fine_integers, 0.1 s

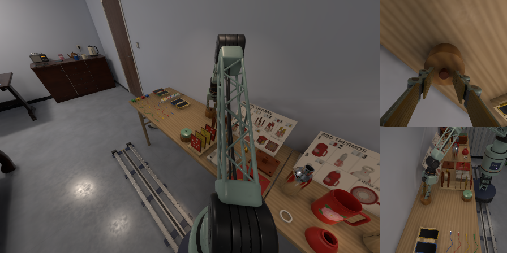R 743 -803 101, 24 -27 -93, 75 66 0, 50. Camera 42 152 825, 56 -52 -64, -68 -73 0
74292,-80330,10072,11481,25528,-2131,5006

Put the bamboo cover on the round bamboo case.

74309,-80327,9839,11474,25514,-2138,5006
